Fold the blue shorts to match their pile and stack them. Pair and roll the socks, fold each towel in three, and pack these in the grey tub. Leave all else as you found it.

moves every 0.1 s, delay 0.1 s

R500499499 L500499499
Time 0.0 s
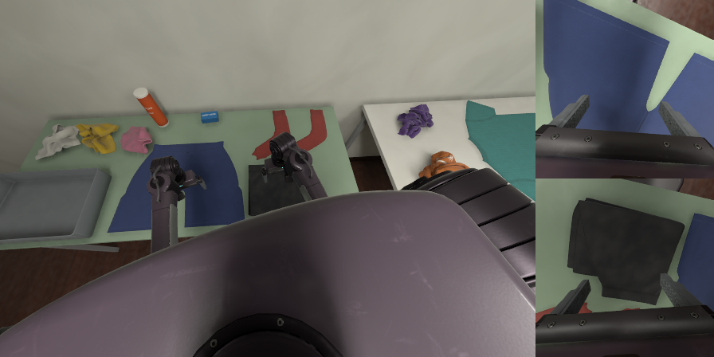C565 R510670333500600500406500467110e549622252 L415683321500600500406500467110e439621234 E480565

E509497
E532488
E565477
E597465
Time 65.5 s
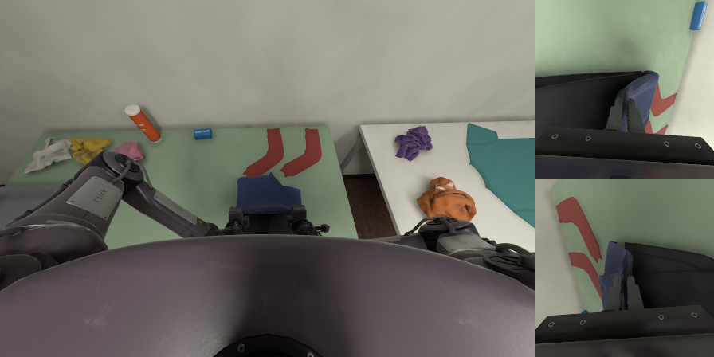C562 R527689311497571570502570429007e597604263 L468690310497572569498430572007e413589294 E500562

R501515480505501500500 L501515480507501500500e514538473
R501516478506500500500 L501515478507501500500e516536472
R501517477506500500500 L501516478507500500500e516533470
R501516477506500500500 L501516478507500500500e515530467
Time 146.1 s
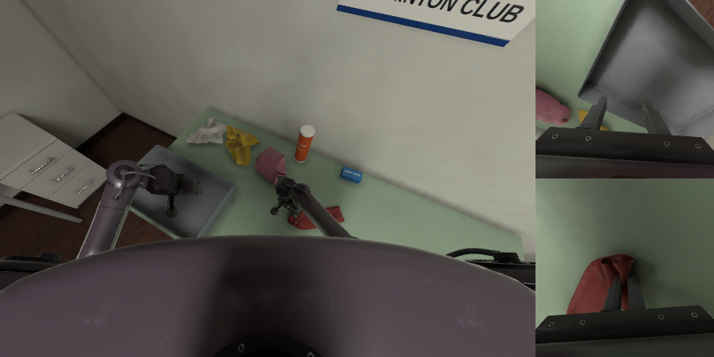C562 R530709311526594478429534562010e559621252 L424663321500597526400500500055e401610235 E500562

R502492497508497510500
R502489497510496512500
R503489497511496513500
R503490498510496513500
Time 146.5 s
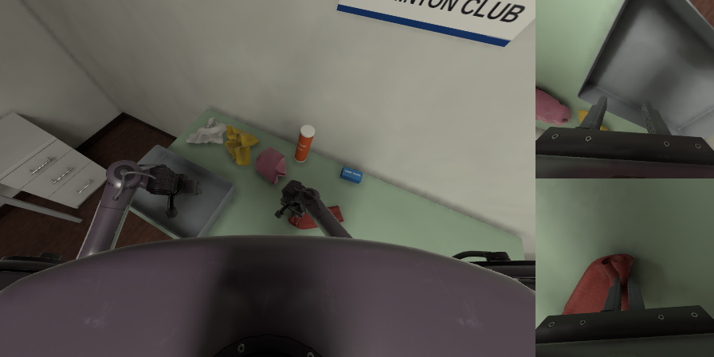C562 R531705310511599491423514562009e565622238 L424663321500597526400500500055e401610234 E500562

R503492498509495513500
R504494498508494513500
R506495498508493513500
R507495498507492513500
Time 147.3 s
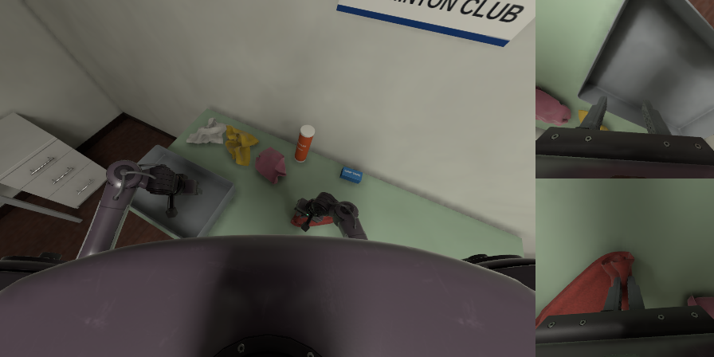C562 R535700309471595512414469541009e568620223 L424663321500597526400500500055e401610235 E500562

R511498498505489512500
R510499498505489512500
R510500498505489512500
R510500498504489511500
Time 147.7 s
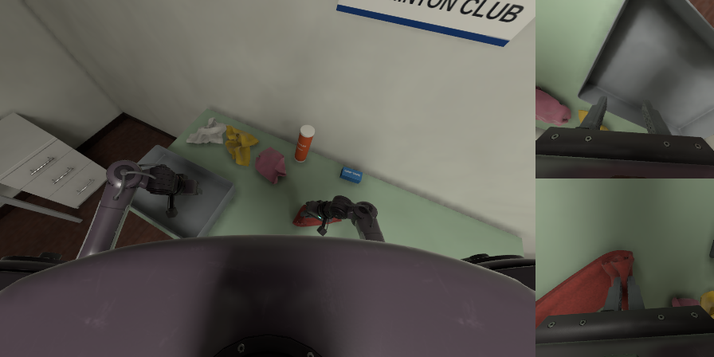C562 R540700308452587513416451524009e572620227 L424663321500597526400500500055e401610235 E500562

R510501499503489511500
R511503499502489512500e520496529
R512504500501488512500e525493537
R512504500500487512500e524490544
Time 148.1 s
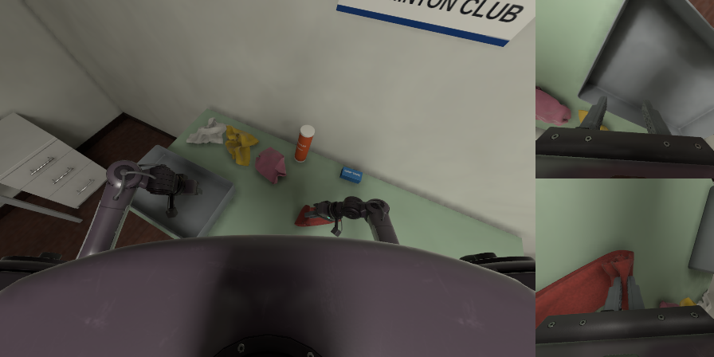C562 R544701308436577507424436508009e581618239 L424663321500597526400500500055e401610235 E500562

R512505500500488511500e519488549
R512505500500489510500e512484555
R507506499499490509500e503481561
R505504499499492506500e494479563
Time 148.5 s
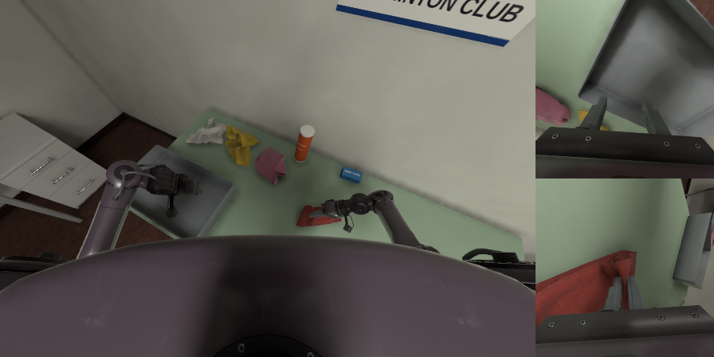C562 R549703309424564495436424495008e586612262 L424663321500597526400500500055e400610234 E500562

R508501499500495503500e492480550
R506499499500498500500e495488526
Re498497507
hold
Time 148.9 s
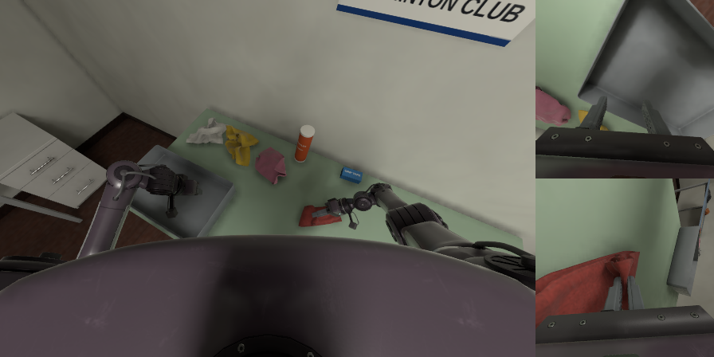C562 R551704309422561490439421492008e584606274 L424663321500597526400500500055e401610233 E500562

hold
hold
hold
hold
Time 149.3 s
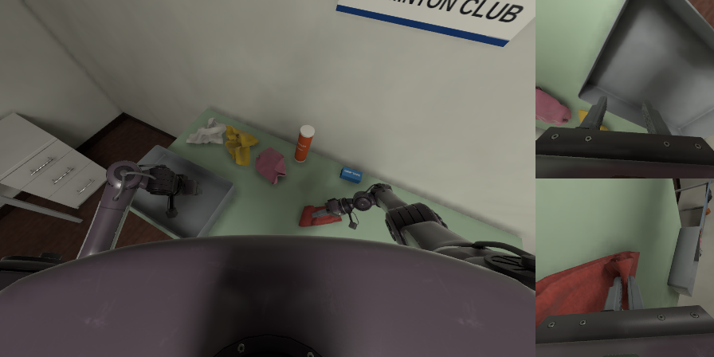C562 R551704309422562490439421492008e584606274 L424663321500597526400500500055e400610234 E500562

R500498498
hold
hold
hold
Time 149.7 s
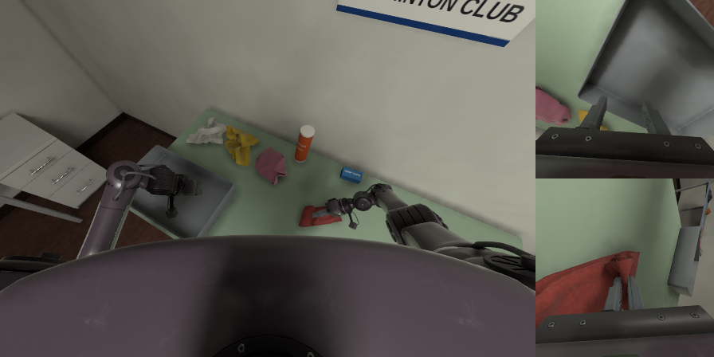C562 R551704309422562490439421492008e584607274 L424663321500597526400500500055e400610234 E500562

hold
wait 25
R508497502501500497522e511502488
R509492501501500495500e524504471
R508488497501499493500e528501465
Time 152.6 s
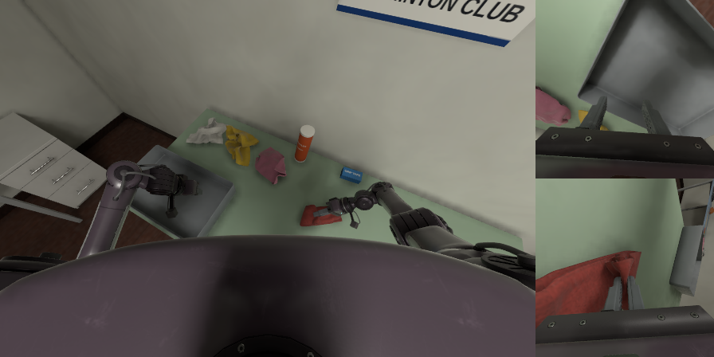C562 R554703309425565490436424492011e590607266 L424663321500597526400500500055e401610234 E500562

R510487498502499490500e526496468
R510486500502500487500e525493472
R507485501502500486500
R504486501503500484500
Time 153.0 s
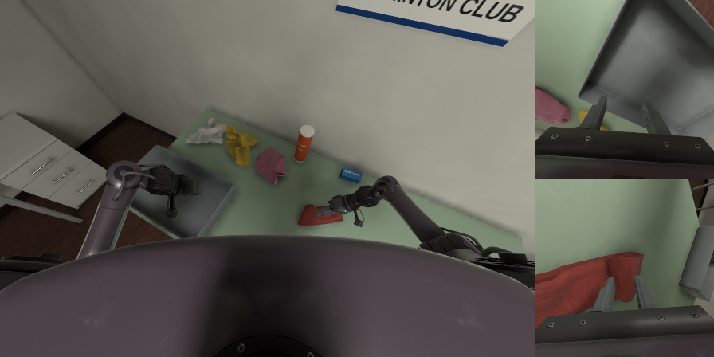C562 R558697309438578491423437490030e600605253 L424663321500597526400500500055e400610234 E500562

R502488501503500483500
R500491499503500484500
R499494499502501484500
R497496499502502484500
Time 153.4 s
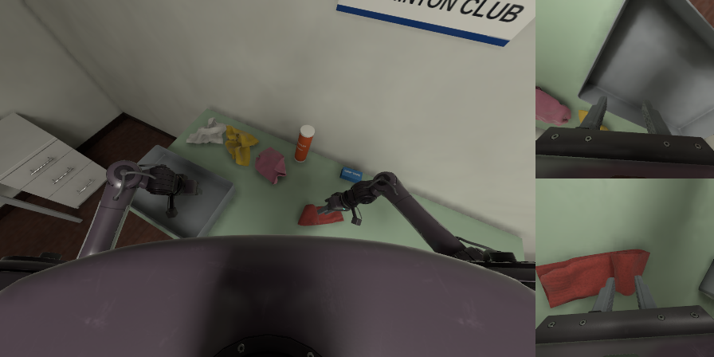C562 R558694310460591494409459489030e604603247 L424663321500597526400500500055e400610234 E500562

R495496499502502485500
R493496498501502485500
R492497499501503484500
R490498498501504484500
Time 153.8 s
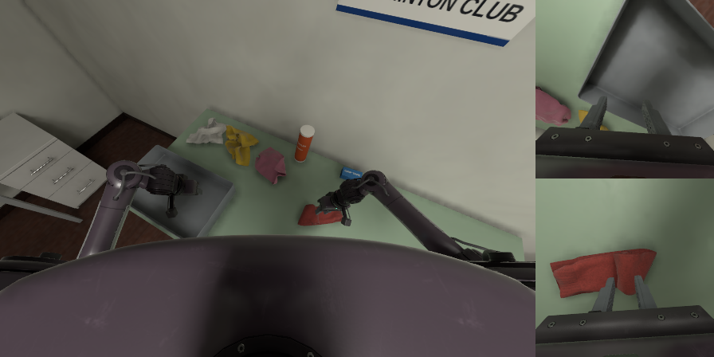C562 R556692309482598497402482492030e602604248 L424663321500597526400500500055e400610234 E500562

R488498497501505484500
R486498497501505484500
R485498497501505485500
R487499497501504488500
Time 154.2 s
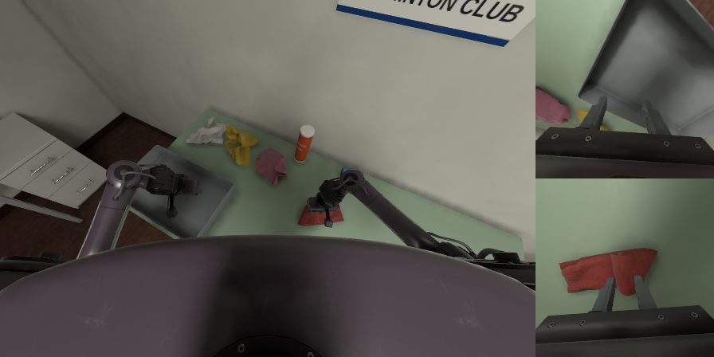C562 R550692308506600499400506499030e594610252 L424663321500597526400500500055e401610234 E500562

R491499498501503492500
R496499499500502496500
R500500499
R501500499500500500500
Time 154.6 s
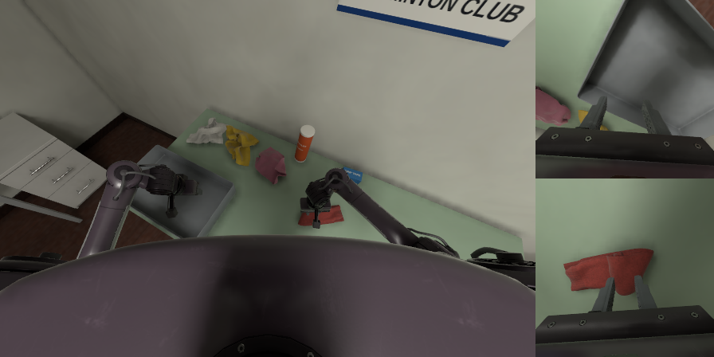C562 R548691308514599499401514503030e590612254 L424663321500597526400500500055e401610234 E500562

hold
R499500498500500500514
R494503499500504498500
R488507499500509496500
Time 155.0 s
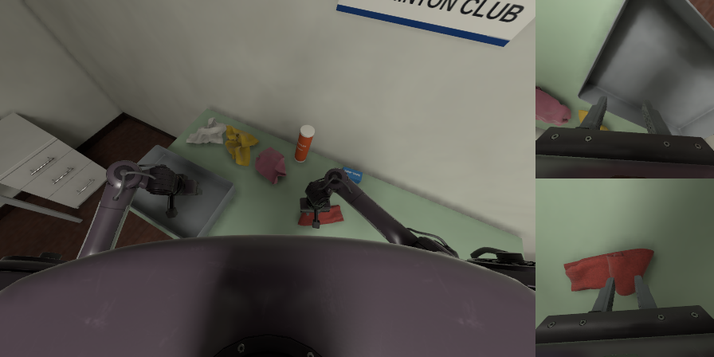C562 R546692308515599499401515505030e588613255 L424663321500597526400500500055e400610234 E500562

R485511499500513494500
R484514499499514494500e469511506
R488517499499511494500e474509504
R493519498499507494500e484504506
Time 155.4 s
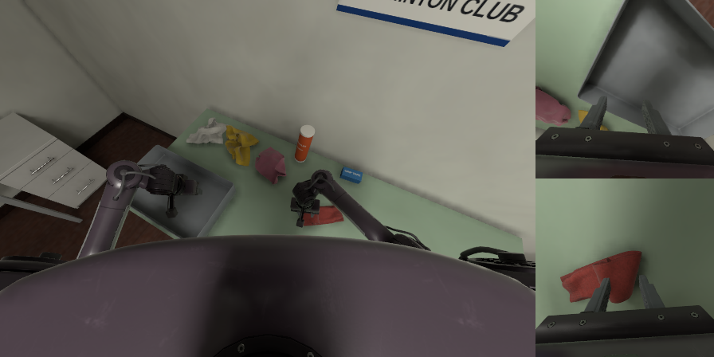C562 R540698308523597494406524523044e577617257 L424663321500597526400500500055e401610234 E500562

R498520498499503495500
R502521499499500496500
R504518499500500497500
R505512498
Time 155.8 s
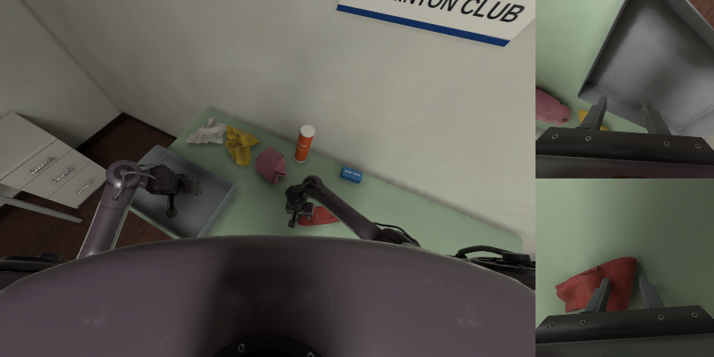C562 R540707308530595492408531525044e574616261 L424663321500597526400500500055e401610234 E500562

R503506498
R501501499
hold
hold
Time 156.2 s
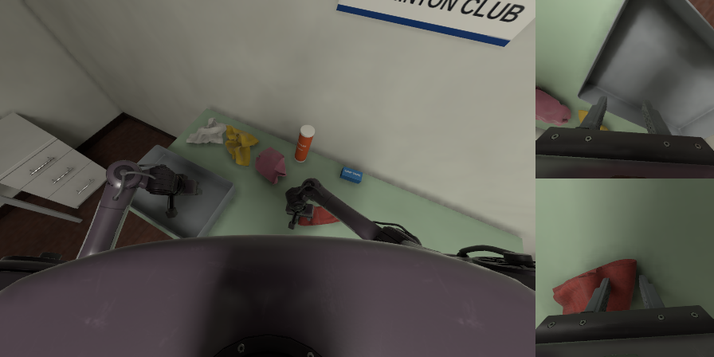C562 R541709308530595492408531525044e575616261 L424663321500597526400500500055e401610234 E500562

R501500499
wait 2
R501500499
R501501499
R502502499
R502503499
hold
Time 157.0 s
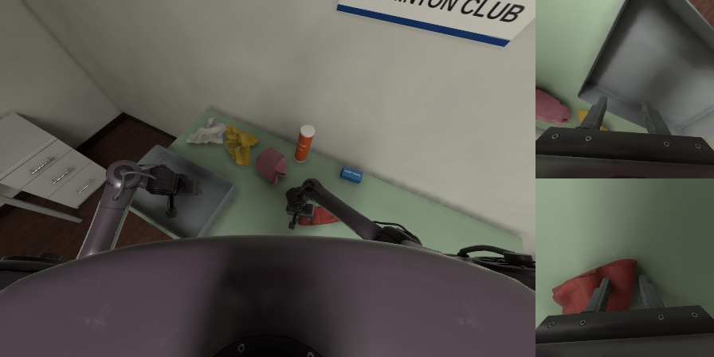C562 R541710308530595492408531525044e576616262 L424663321500597526400500500055e401610234 E500562

R501502499
hold
hold
hold
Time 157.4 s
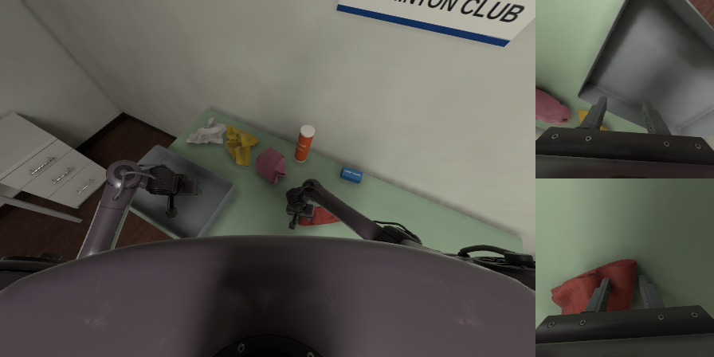C562 R541710308529595492408530525044e576616262 L424663321500597526400500500055e401610234 E500562

hold
R501501498500500500460
R501501498500500500460
R501501498500500499460
hold
R501500499500500500463
R501500500
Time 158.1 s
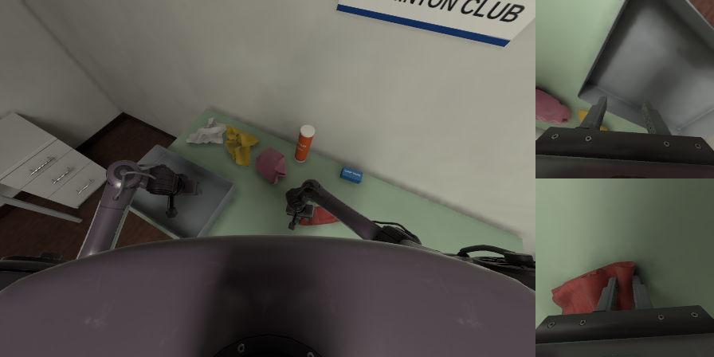C562 R541710308530595492408531525010e575616262 L424663321500597526400500500055e401610234 E500562

R501501499
hold
hold
R501502499
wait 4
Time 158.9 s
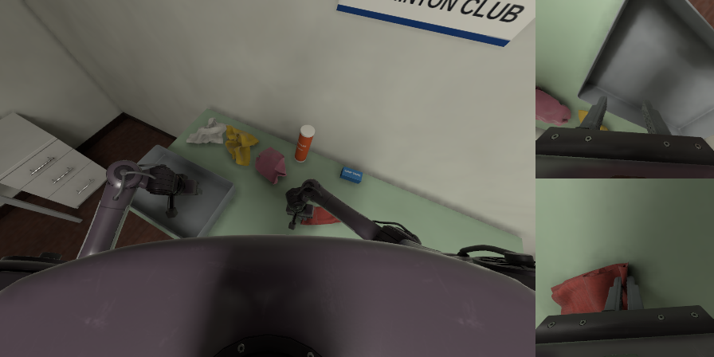C562 R541711308530595492408531525007e575616262 L424663321500597526400500500055e401610234 E500562

hold
hold
hold
R501501498
hold
R501501499
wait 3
R501497499501499504500
R502492499502498508500
R503488498502497512500
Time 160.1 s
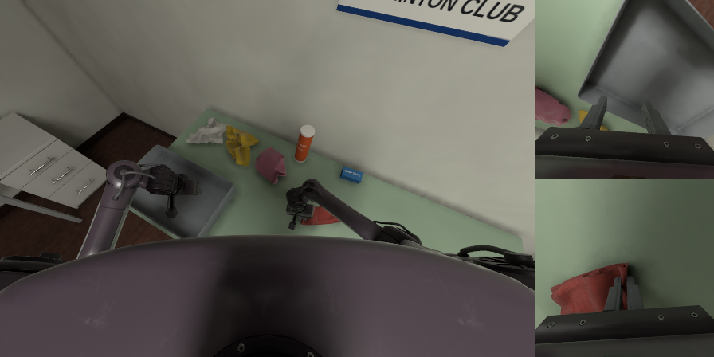C562 R542709308527596493407528525007e579615260 L424663321500597526400500500055e401610234 E500562

R503485498503497515500
R503485498503497516500
R503487499503496516500
R503490499503496516500
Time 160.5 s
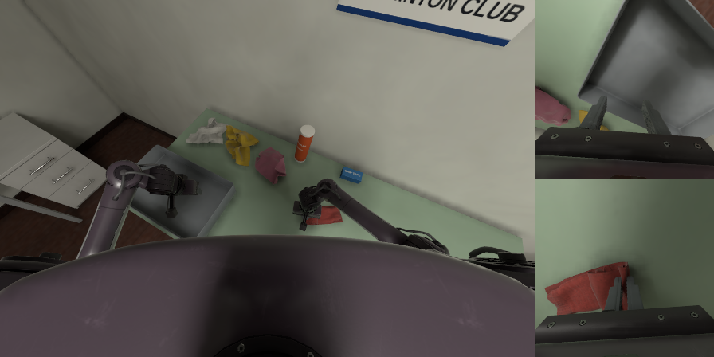C562 R542703307505600498402506521007e591611254 L424663321500597526400500500055e400610234 E500562

R504492499503496517500
R505494500503496517500
R507494501502496516500
R508495500502496516500
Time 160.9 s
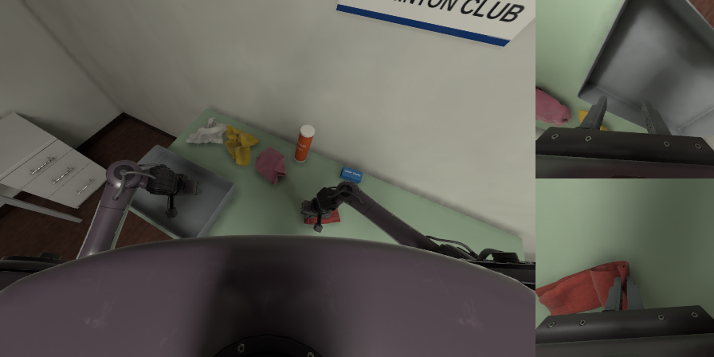C562 R544700307481598502403481514007e601606248 L424663321500597526400500500055e401610234 E500562

R509496500502496516500
R510497500502495516500
R509497501502495516500e508492501
R509499499501496516500
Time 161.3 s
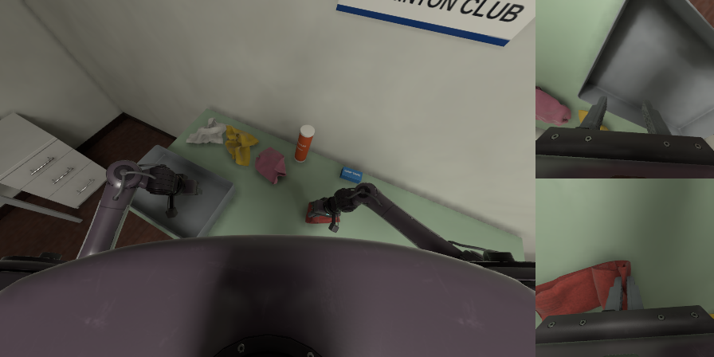C562 R548699308458591503410458507007e606602246 L424663321500597526400500500055e400610234 E500562

R510500500501496516500
R511501500501496516500
R511502500500496516500
R511504499499496517500
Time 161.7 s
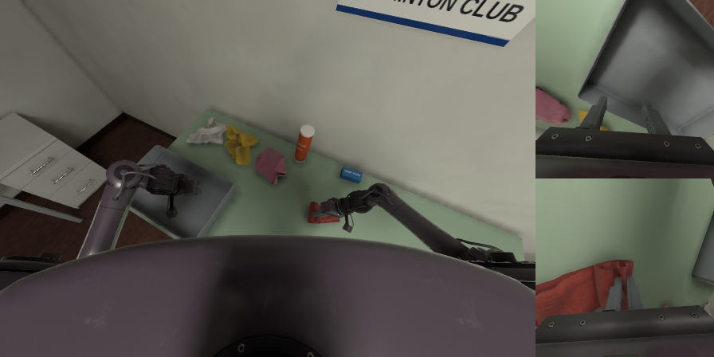C562 R553699308437578500422437501007e605602250 L424663321500597526400500500055e400610234 E500562

R511505499499496516500
R509505500500496512500
R506502500500497508500
R504500500500499504500
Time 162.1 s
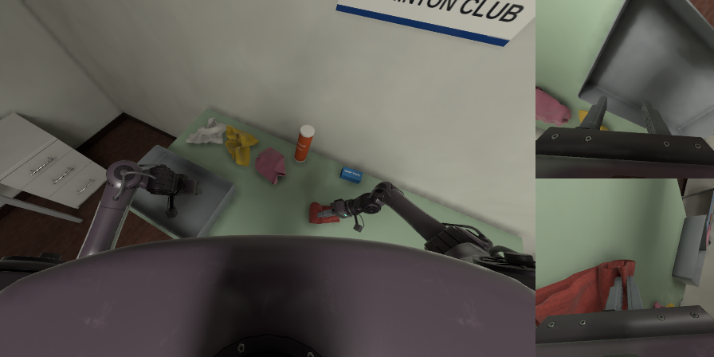C562 R557702308422563496437422497006e598603263 L424663321500597526400500500055e400610234 E500562

hold
hold
hold
hold
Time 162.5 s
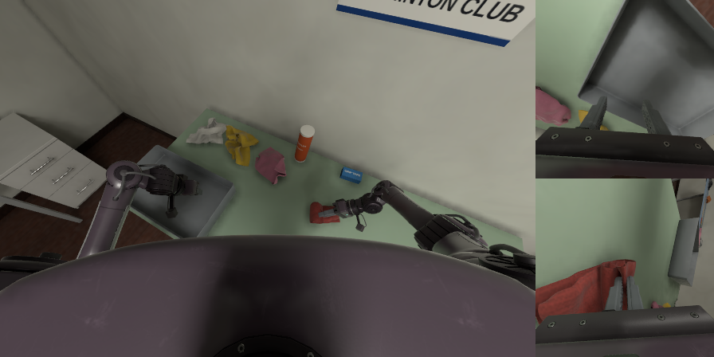C562 R558702309421561496439421497006e597603265 L424663321500597526400500500055e400610234 E500562

hold
R498499499
hold
R499499498
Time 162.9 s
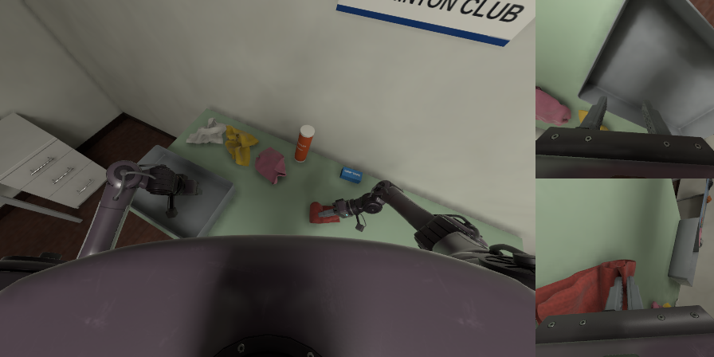C562 R558702309421561495439421497006e598603264 L424663321500597526400500500055e400610234 E500562

hold
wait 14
R501499498500501500500
R503500498
R505500498501502499500
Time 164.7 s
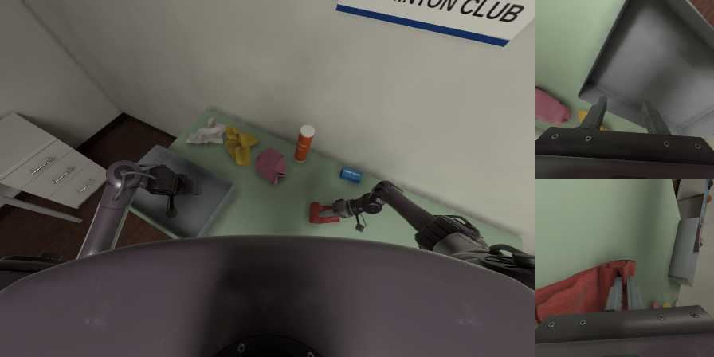C562 R558702308421562496438421498006e598603264 L424663321500597526400500500055e400610234 E500562

R505500498501502499500
R505500497500502499500
R503500499
R501499499501501500500
